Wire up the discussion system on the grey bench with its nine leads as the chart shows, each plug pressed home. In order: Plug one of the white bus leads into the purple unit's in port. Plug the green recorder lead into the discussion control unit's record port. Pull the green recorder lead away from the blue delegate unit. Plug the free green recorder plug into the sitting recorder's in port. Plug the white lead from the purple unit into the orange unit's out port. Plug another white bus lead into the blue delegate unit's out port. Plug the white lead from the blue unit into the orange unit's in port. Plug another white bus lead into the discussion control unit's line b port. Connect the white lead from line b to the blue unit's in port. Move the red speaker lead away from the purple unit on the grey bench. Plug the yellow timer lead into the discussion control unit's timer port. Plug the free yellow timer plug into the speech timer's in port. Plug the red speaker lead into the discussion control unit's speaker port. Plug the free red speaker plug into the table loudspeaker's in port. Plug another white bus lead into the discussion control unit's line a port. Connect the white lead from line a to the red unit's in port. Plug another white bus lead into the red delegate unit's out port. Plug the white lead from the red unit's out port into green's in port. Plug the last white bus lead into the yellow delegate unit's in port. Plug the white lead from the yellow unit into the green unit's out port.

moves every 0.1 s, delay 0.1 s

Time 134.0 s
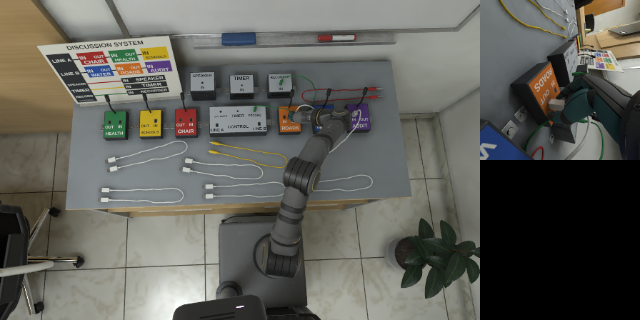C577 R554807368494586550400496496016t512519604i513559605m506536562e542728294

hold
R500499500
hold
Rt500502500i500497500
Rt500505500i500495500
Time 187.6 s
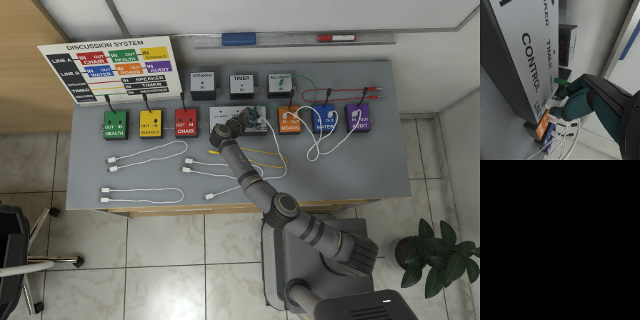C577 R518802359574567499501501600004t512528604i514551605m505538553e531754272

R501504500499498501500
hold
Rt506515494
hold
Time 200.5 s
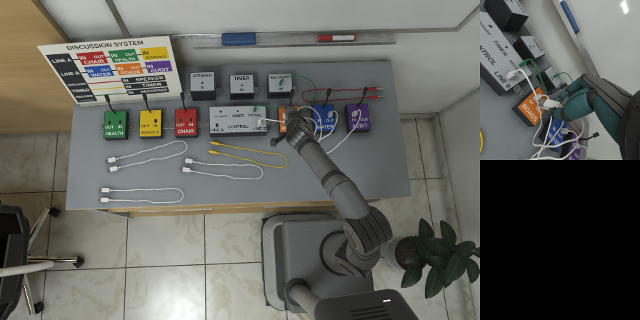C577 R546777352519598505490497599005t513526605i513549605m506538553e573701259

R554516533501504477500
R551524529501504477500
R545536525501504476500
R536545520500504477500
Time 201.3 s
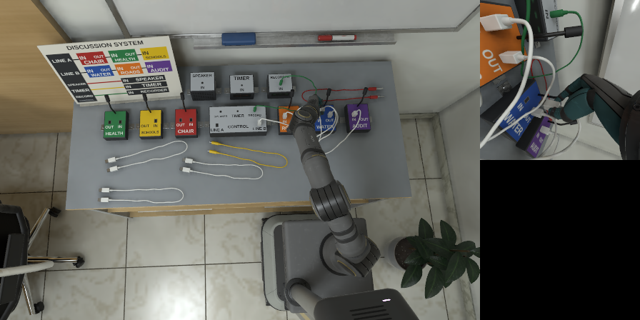C577 R576796369566575501498500600005t513526605i513549605m506538553e556718276

R500509500t501507498i501493498
R500504499500500500500t500506498m500499501
Rm500499502
Rt500507498
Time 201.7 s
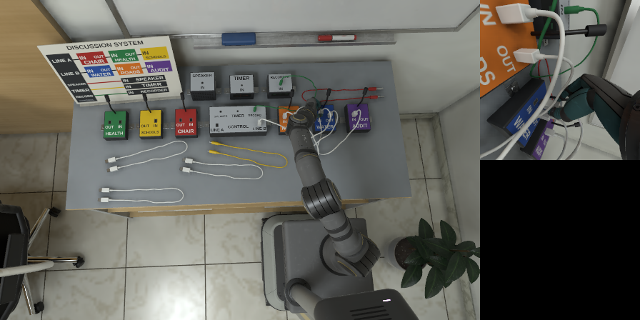C577 R576801370568573502498499600006t513525605i513550606m506538553e553721278

hold
hold
hold
hold
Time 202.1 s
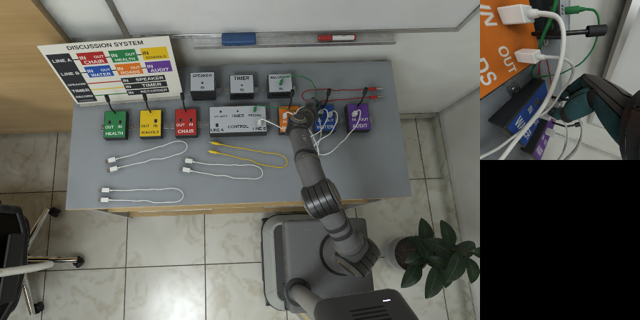C577 R576801369568573502498499600006t513525605i513550606m506537554e553721278

hold
hold
hold
hold
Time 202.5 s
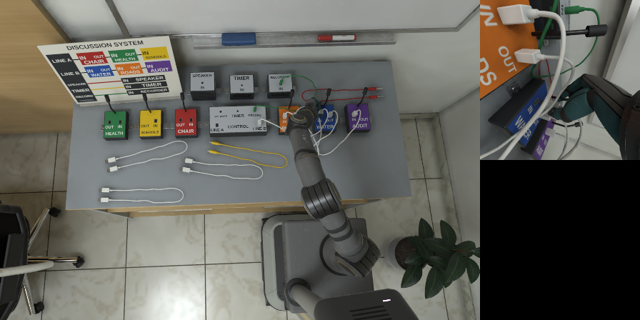C577 R576801369568573502498499600006t513525605i513550606m506537554e553721278

hold
hold
hold
R500502499
R499504498501499499500
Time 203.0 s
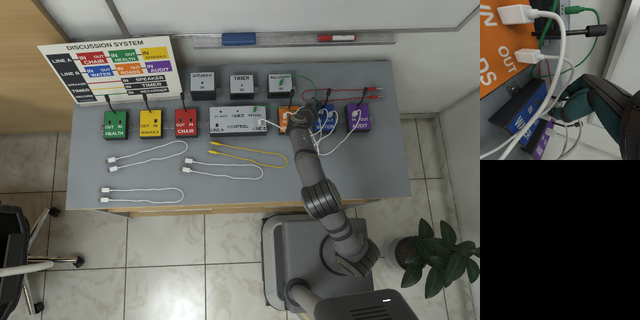C577 R576801369568573502498499600006t513525605i513550606m506537554e553721278

R500505498
R501504499
R502503500
R502502501
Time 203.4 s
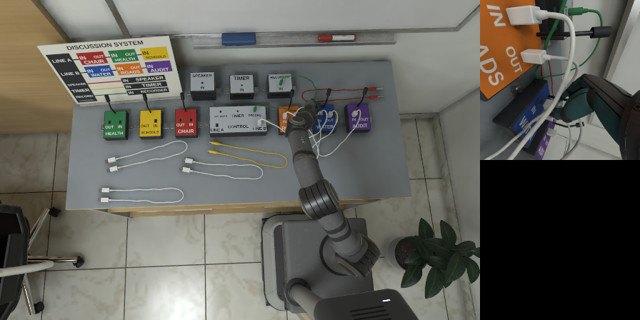C577 R576803369569572503497498600006t513525605i513550606m506537554e552722277

hold
R502501501
R501502501
R501503501
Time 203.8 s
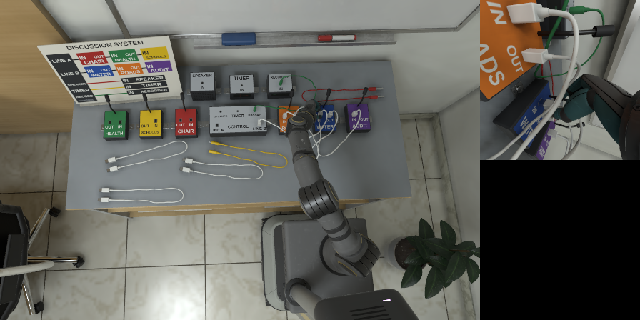C577 R576804369569572503497498600006t513525605i513550606m506537554e552722278

hold
hold
R501501500i501491497m500500501
Rt501509498i502490497
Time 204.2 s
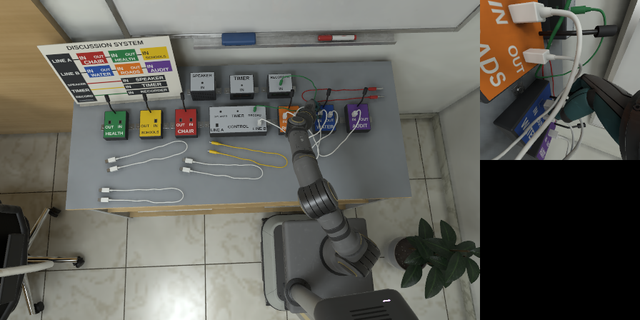C577 R576804369569572503497498600005t513525604i513550606m506537555e551723278

Rt501510498i502489497m500500499
Rt501512497i502487496m500501498
R501502500t501514496i502486495
R501504499500501501500t502515495i503484494
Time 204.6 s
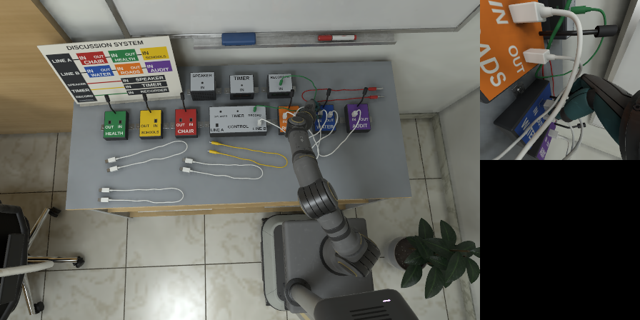C577 R576804369569572503497498600005t512526605i513549606m506538554e551723278

R501505499
R501506499
hold
R502504500500500500500
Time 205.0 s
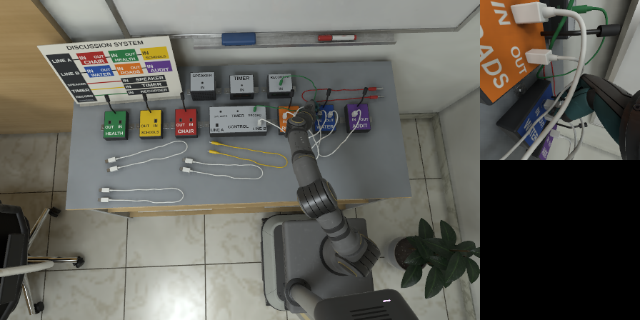C577 R576805369569573503498498600005t513527604i515549606m506538553e551724278

hold
hold
hold
R501502499499500501500t502517494i502481492
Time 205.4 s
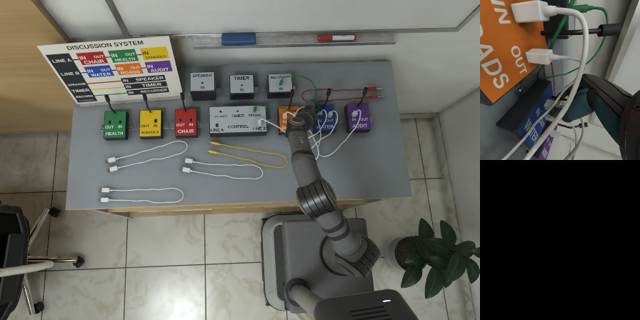C577 R576805369569573503498497600005t512527604i515549606m506538553e551724278

R502501499500500507500t504528488i504471485
R503499500500500514500t505534482i507465478
R505498500500500519500t506535482
R505499500499499520500i508465478
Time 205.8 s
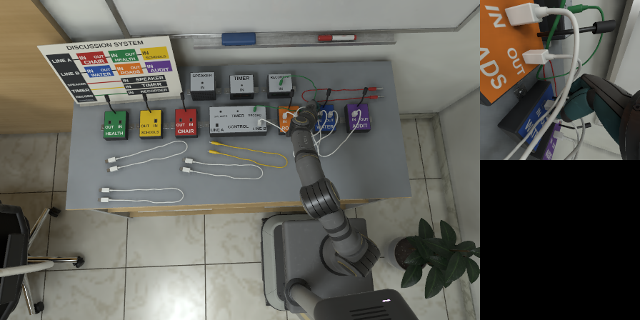C577 R576806369561579503498497600004t512527604i513549606m506538553e553722278

R503501499499499514500
R502504497
R500506497
R501508497
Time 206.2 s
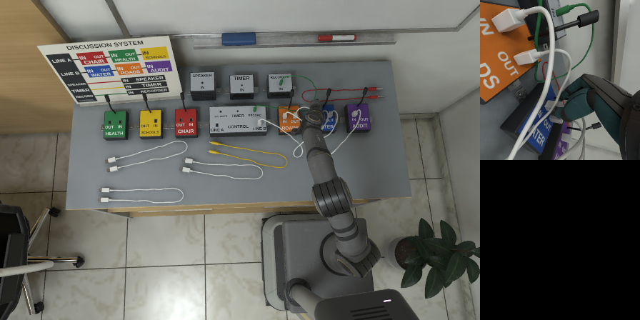C577 R577806369549587503498497600003t512528604i513549606m506538553e559717278

R501511497
R501512498
R501514498
R502512499
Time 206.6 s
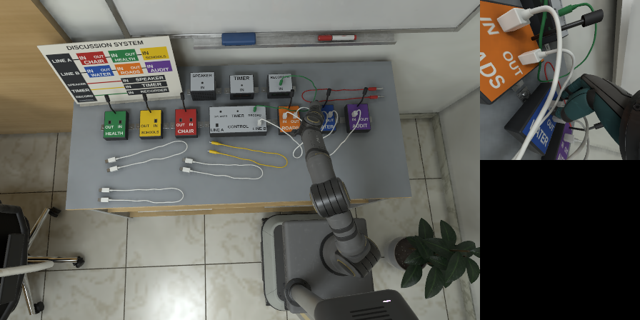C577 R577808369548587503498497600003t511528604i513550606m506538553e558718279

R502508498
R501505498
hold
hold
R501500500500500500500
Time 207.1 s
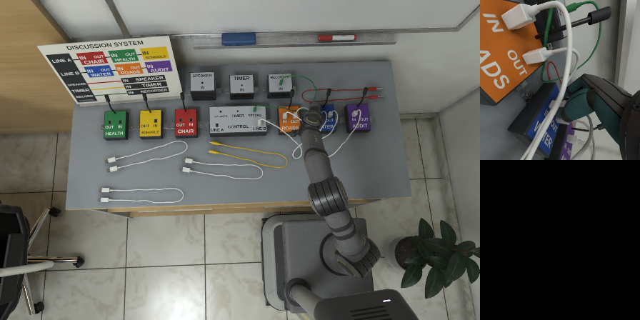C577 R577809369548587503498497600003t511529604i513550606m506538553e557719279

hold
R501500500
hold
R501500500
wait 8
Rt506533484i508464479
Rt504522491i505476488m500500502
Rt502504498i501496497m500499506
R501500500t502493500i500508499m500499505
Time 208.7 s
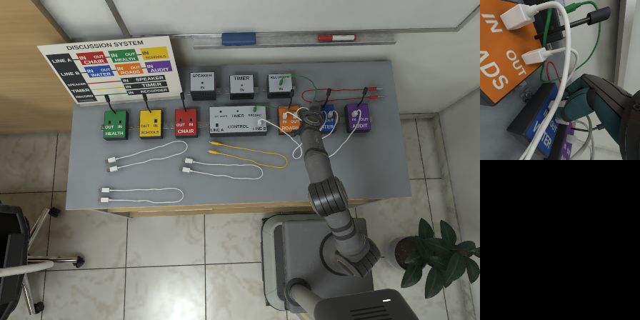C577 R577809369548587504498497600003t511528604i513550606m506538554e557719279

Rt502492500i500509499
Rt502492501i500509500m499500502
Rt500496500i499504500
Rt500499500i499500500m500500504
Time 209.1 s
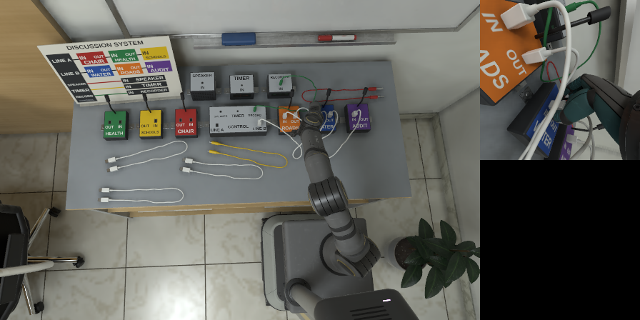C577 R577809369549587503498497600014t513521604i513559605m506537559e557719279

Ri500499500
Rm500500502
R500497499i500499500
R499487500
R498474501500500502500m500500501
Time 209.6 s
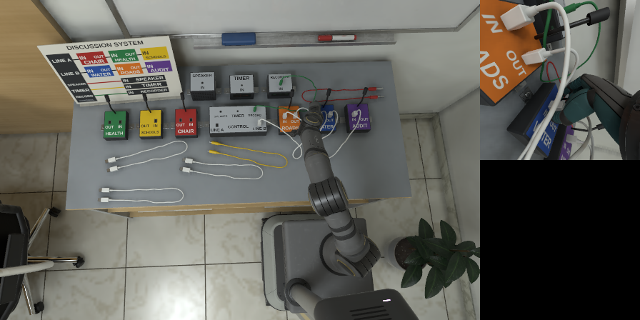C577 R577808369549587503498497600016t513520604i513559605m505537562e557719279

R498456504501499506500
R500443508501499511500
R505436514502498515500
R511438521502498517500
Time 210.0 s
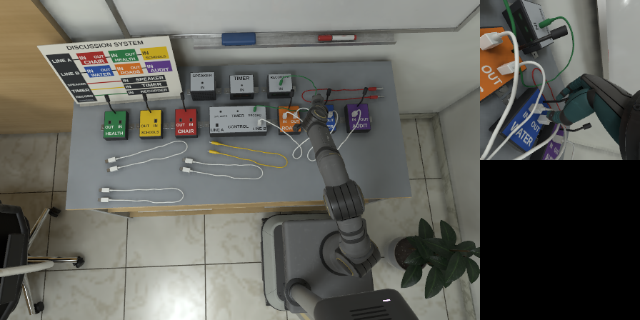C577 R576793370541591505497496600015t513520604i513559605m505537563e565712276

R518445530502498518500
R524460538502498518500
R529487545503498518500
R531515545503498518500
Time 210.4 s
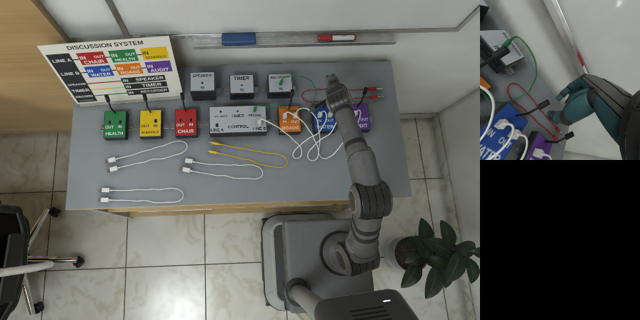C577 R581776381521597507496493600015t513520604i513559605m505537563e580708276

R528539540503498518500
R524553532503498518500
R518561524503497518500
R513562518503498517500
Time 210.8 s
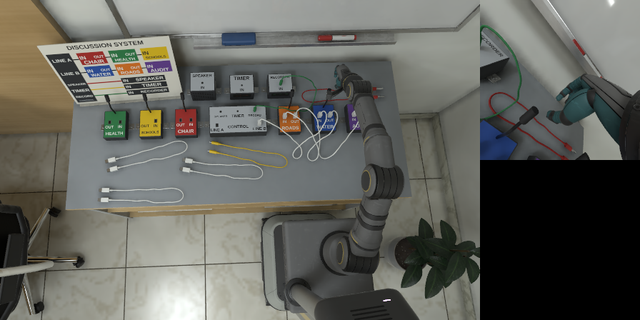C577 R589788395500599510496490599015t513520604i513559605m505537563e592717289

R508555512503498514500
R504544507502499511500
R501531503501499507500
R500519501
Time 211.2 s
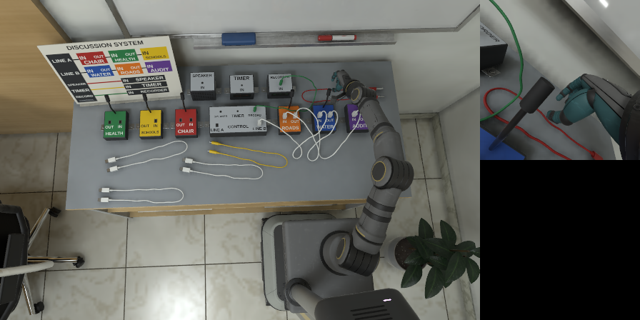C577 R591806399484598512495487599015t513520604i513559605m505537563e605730296

hold
hold
hold
hold
hold
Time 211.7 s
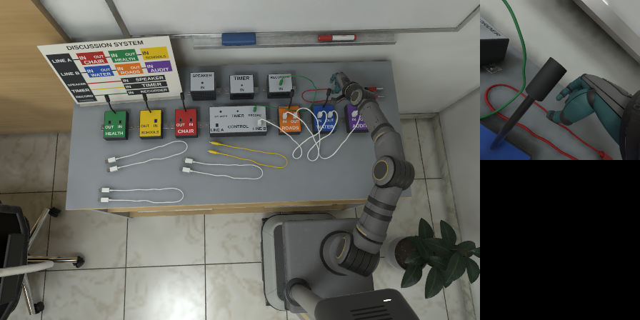C577 R591809399482598513495486599015t513520604i513559605m505537563e607733297

hold
R499500500
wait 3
R499508501
R497517503
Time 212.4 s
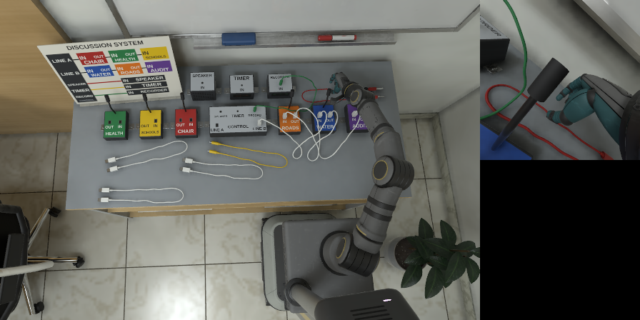C577 R591810399482598513495486599015t513520604i513559605m505537563e607733297

R496522504
R496520504501500500500
R498515503
R498511502
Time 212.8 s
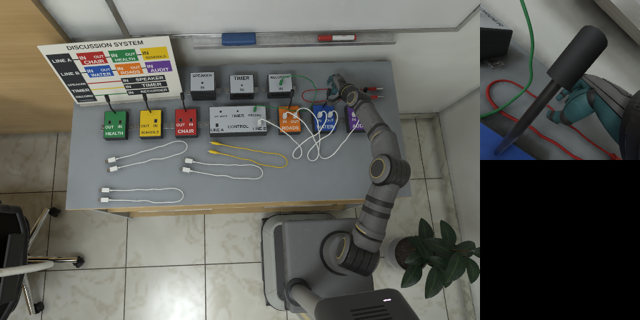C577 R590816400482598513495486599015t513520604i513559605m505537563e607738299

R499506501
R499506500
hold
hold
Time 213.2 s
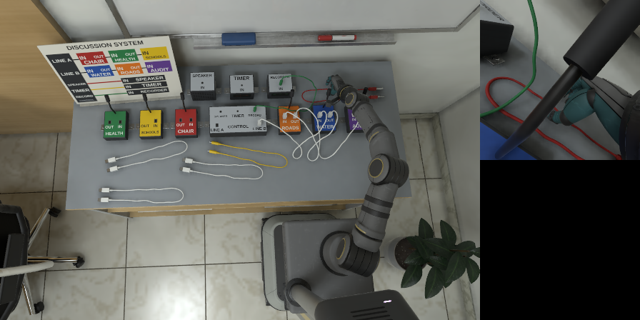C577 R589818401482598513495486599015t513520604i513559605m505537563e606739300

Rt500501501i500498500
Rt500503500i500496500
Ri500496500
Rt500504500i500496500
Ri500496500
Ri500496500
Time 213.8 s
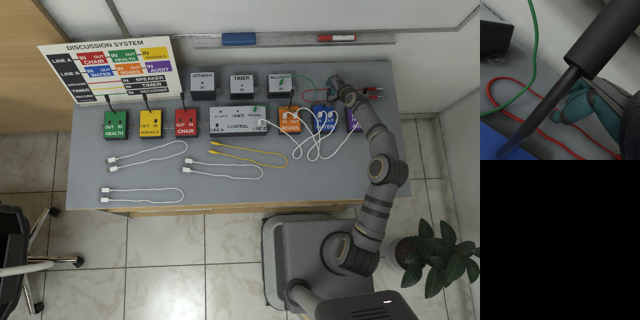C577 R589818401482598513495486599013t512521604i513555605m505537563e606739300

Rt500504500i500495500
Rt500505500i500495500
Ri500495500
Rt500505500i500495500
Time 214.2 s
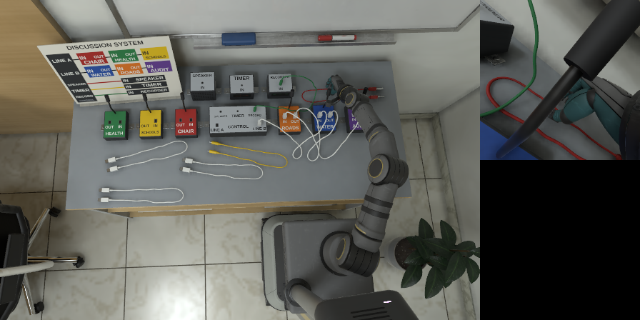C577 R589818401482598513495486599008t512522604i513549605m505537563e606739300

Rt500506500i501495500
Ri501495500
Rt500506500
Rt500506500
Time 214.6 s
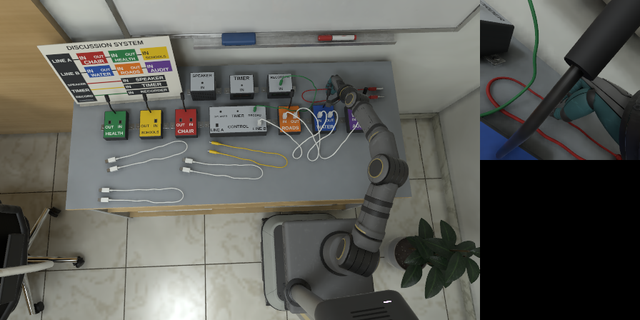C577 R589818401482598513495486599002t513526605i514544606m505537563e606739300

Rt500506500i500497499
Rt500507499
Rt500508499
hold
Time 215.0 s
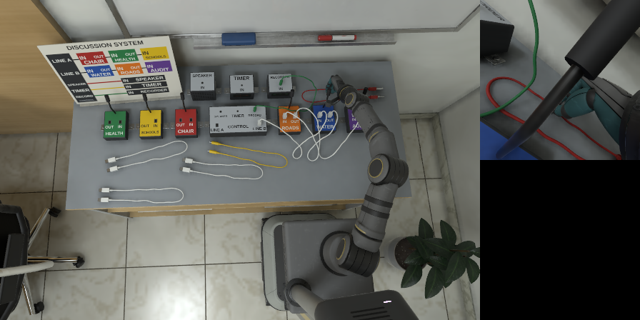C577 R589818401482598513495486599000t513530605i514540605m505537563e606739300

Rt500505499i501498499
Rt500508497i501493497m500500498
Rt501513495i502488495m500500497
Rt501517494i502487494
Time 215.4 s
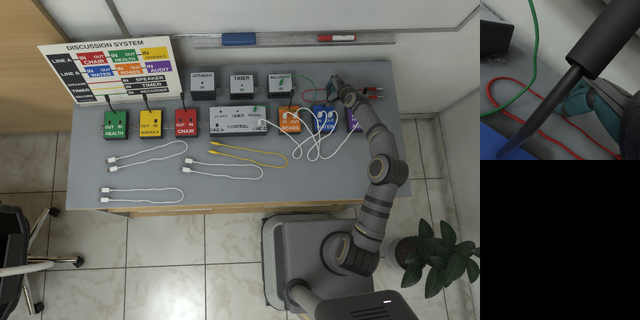C577 R589818401482597513495486599000t513531605i515539604m505537562e606739300

Rt501517494m500500497
Rt500507498i499500500m500500497
Rt500504499i499503501
Rt500507498i500498499m500500499
Rt501515494i503486493m500500498
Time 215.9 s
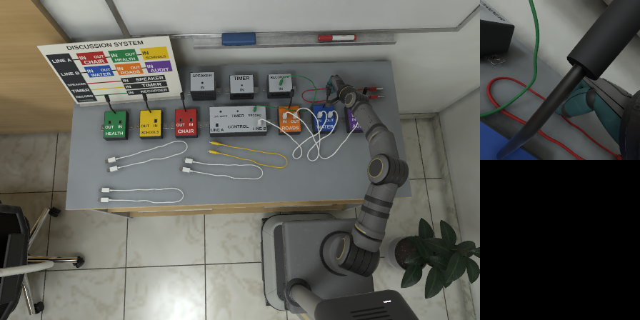C577 R589818401482597513495486599000t512532605i514541605m505537558e606739300

Rm500500498
R500500501499498499500t501510496i502491496m500500499
R500494501498496497500t501499499i500504500m500500503
R500489501497492494500t500491500i498514501m500500505
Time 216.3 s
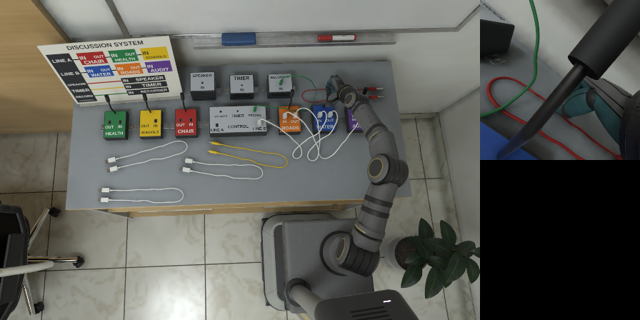C577 R589818401482598513495486599000t512533604i515540604m505537556e606739300

R499486502496489491500t501490500i498515501m500500505
R499493501494487490500i498512501m500500504
R500502501494487490500m500500502
R500507500494489491500t500498500
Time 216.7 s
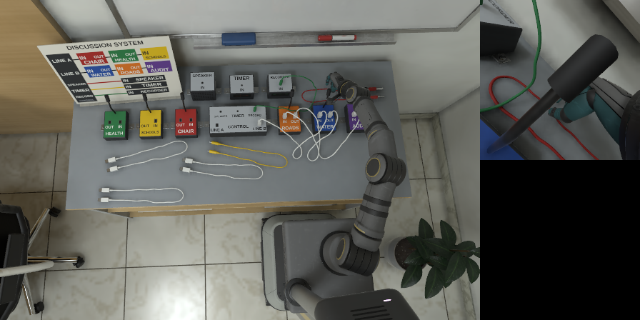C577 R589815401490599507483491598009t513524604i513554605m505537562e604740301

R500507500496491493500
R499506500497494495500
R499507499
R500506499
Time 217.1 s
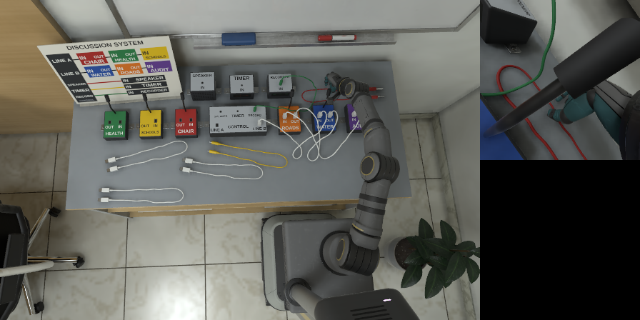C577 R589817401499600501471499596011t513523604i513556606m505537562e602744303

hold
hold
Rt500502500i500498500
Rt500505500i500494500
hold
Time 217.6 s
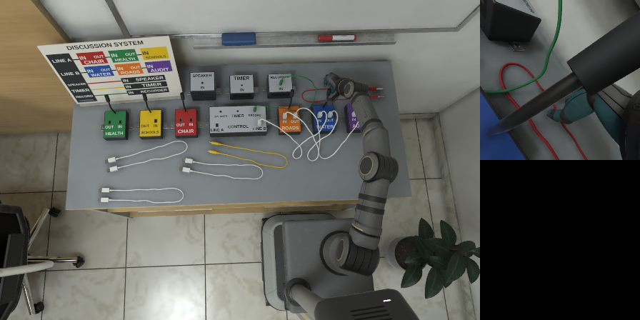C577 R589818401500600500470500595011t513523604i513556606m505537562e602745303

Rt500504500i501493499
Rt500504500i501492499
hold
Rt500504500i501495500
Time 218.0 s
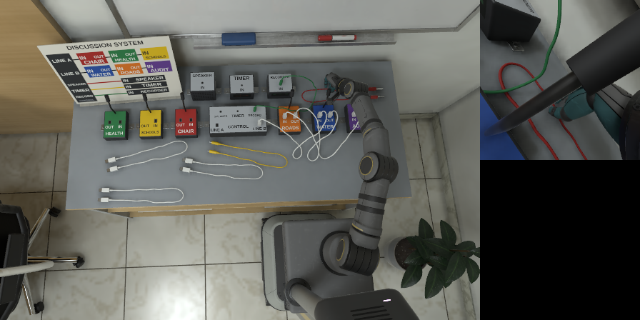C577 R589818401500600500470500595003t513528604i513550605m505537562e602745303

Rt500504500i501495500
Rt500504500i501495499
Rt500504500i501494499
Rt500504500i501494499
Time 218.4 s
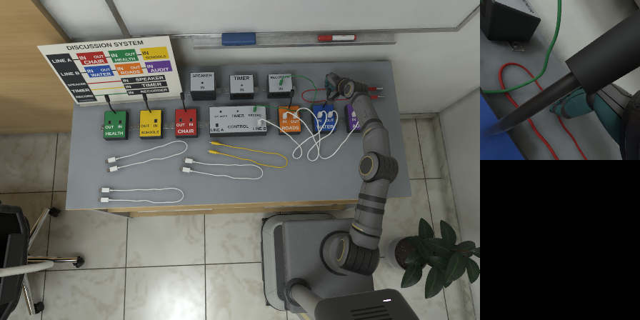C577 R589818401500600500470500595000t513533604i514545606m505537562e602745303

Rt499505500
Rt500506500i501495499
Rt500507499i500497499
Rt500506498i500494498
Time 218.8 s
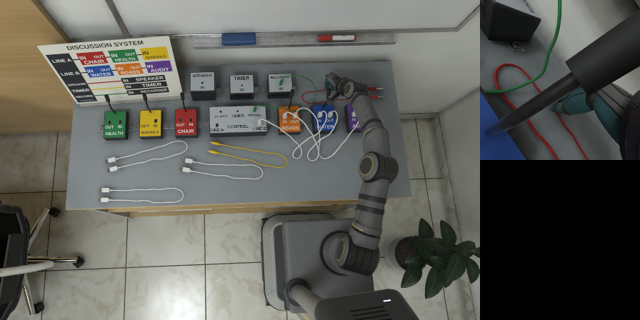C577 R589818401500600500470500595000t513535606i514544606m505537562e602745303

Rt500513496i501489496m500500498
Rt501517494i502485494m500500497
R501499500i503485494
R500495499m500500497
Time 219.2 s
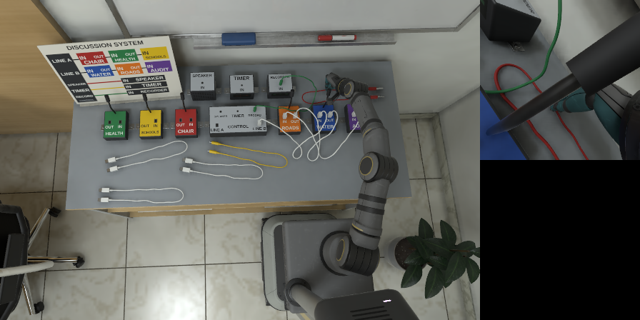C577 R589818401500600500470500595000t513535606i514542605m505537561e602745303

R500489499t502518494
R500483499m500500497
R501479500i503486494
R501477500m500500497
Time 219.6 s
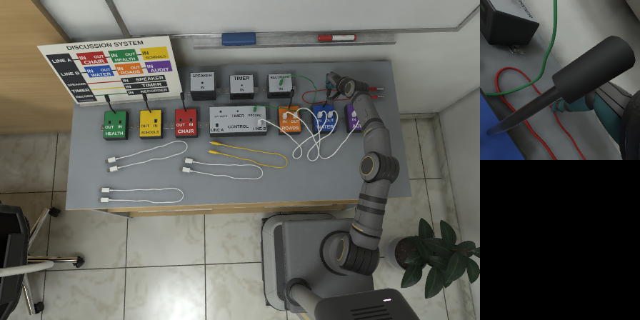C577 R589815401500600500470500595000t510535606i514541605m505537558e602742302

R501477500
R500481500t503502499i500501500m500500499
R500487500m500499503
R500494500m500499505
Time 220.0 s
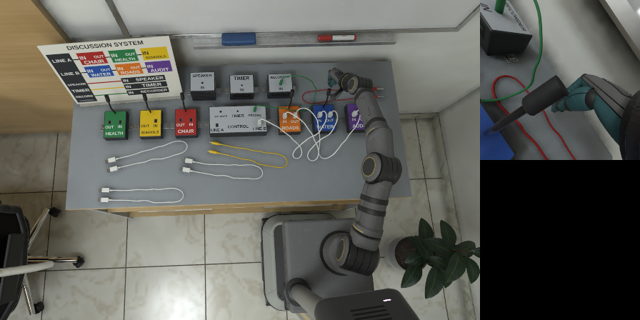C577 R589807401500600500470500595000t510535606i514542605m505537556e602739301

Rt502506498i501495499
Rt502507498i501494498m500500501
Rm500500499
Rt501505498i500496499
Ri501496499m500500499
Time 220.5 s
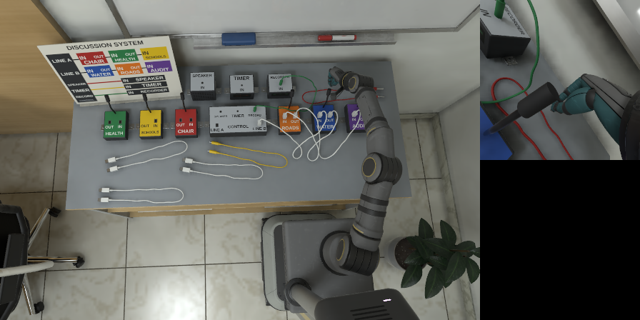C577 R589806401500600500470500595000t512535605i514543605m505536559e602738301

hold
Rt501504499i501496499
hold
Rt501504498
Ri500498499
Ri500497499m500500501
Rt502506498m500501500
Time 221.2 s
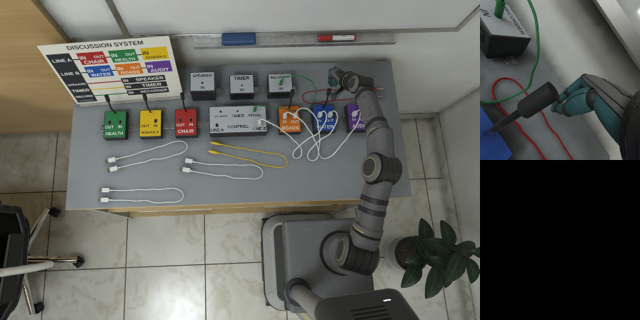C577 R589806401500600500470500595000t511534605i515542605m505536559e602738301

R502493500t501504499i500500499
R504483502501501500500t501496500i499507501m500500501
R512471505501503500500t501488500i499516502m500500503
R523462510501505500500t501487500i499517501
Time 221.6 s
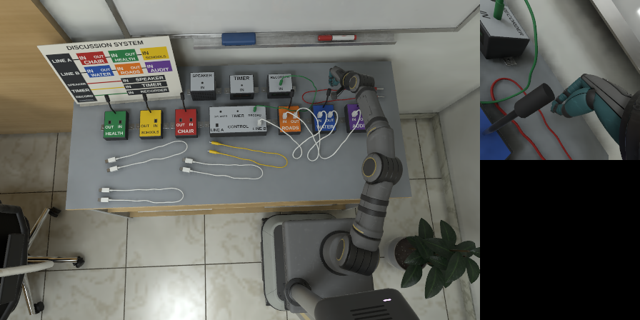C577 R589804401500600500470500595000t511532605i514542605m505537559e602738301

R536462511501506500500t501491500m500500502
R547468509502507499500i499506498
R555480503502507499500i499502499
R559491496502507499500
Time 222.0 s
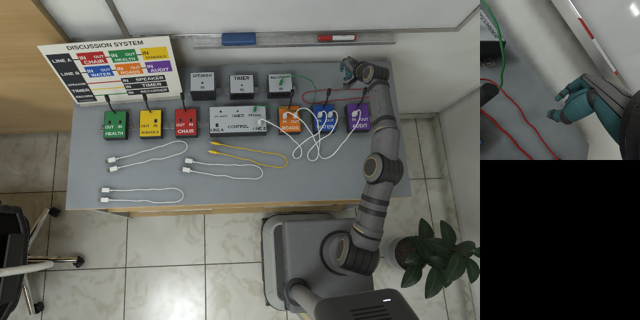C577 R600792404500600502476498597014t512521605i513557606m505537562e603739301

R559504488501507499500
R556515481502507499500t500501500
R550524476502507499500
R544532473502507499500
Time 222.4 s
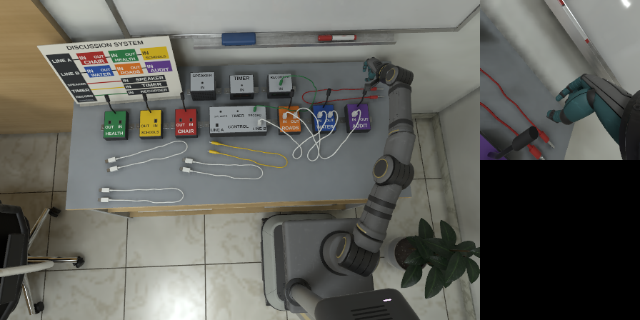C577 R620792402502600504485497599014t513521605i513558606m505537562e611738298

R534534475501506499500
R524534480501505500500
R514526487500504500500
R507519493500502500500
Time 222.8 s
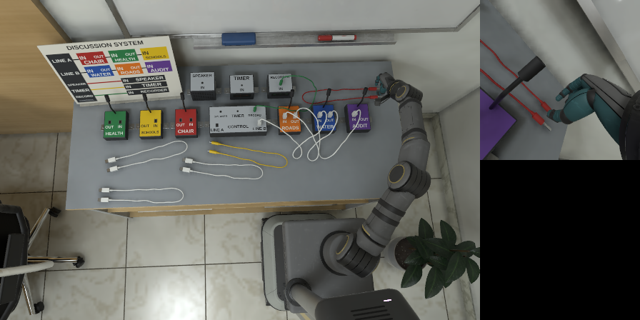C577 R633803393503600506492495600013t513522605i513558606m505537562e618734292

R502510498
hold
hold
hold
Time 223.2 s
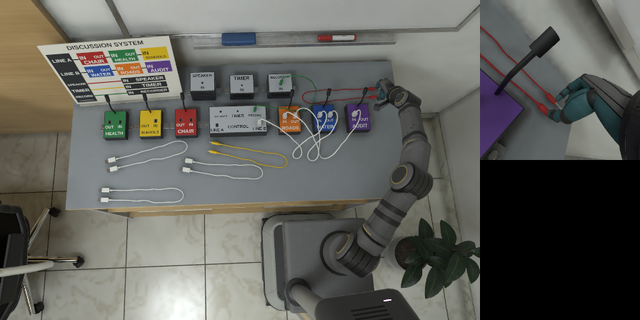C577 R635808392503600506494494600013t513522605i513558606m505537562e620735292

R500505500
R500511500
R500519501
R500522501500501500500
